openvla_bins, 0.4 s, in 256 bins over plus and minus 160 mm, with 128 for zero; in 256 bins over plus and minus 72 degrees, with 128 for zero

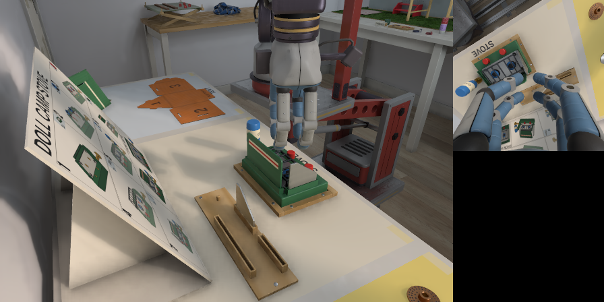R 99 -24 515, 5 86 51, 0 51 -86, 15, tips 18 -16 147, 18 16 147, -18 16 147, -18 -16 147. Base. Camera 393, -4 -86 -51

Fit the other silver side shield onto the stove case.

90 143 115 131 193 167 31 128 128 128 128 128 128 128 128 128 128 128 128 128 128 128
